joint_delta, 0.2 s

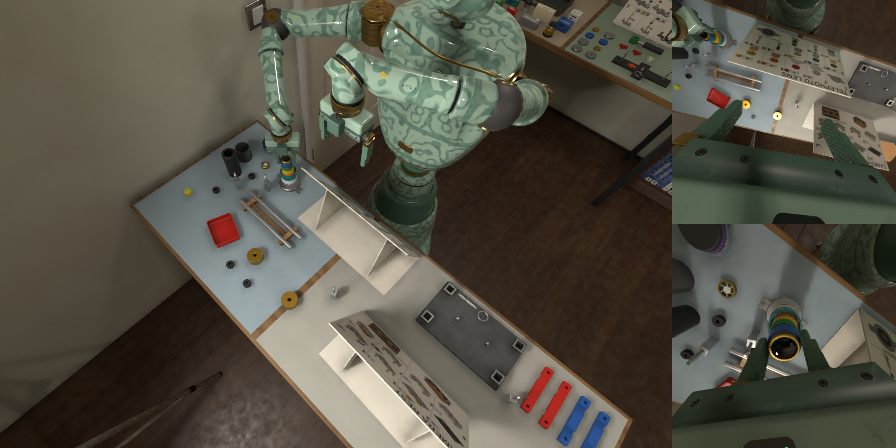R joints 85 61 -110 107 99 -76 30, 404 -319 918, -1 1 -100, -66 75 1, 43. L joints 126 4 -101 65 163 -119 101, 476 -3 1293, 0 0 -100, 0 100 0, 110. Torso joints 411. Base. Camera 924 343 1941, -38 -30 -87, -66 75 2

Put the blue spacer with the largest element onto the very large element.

R495499500497494506498494 B500500500
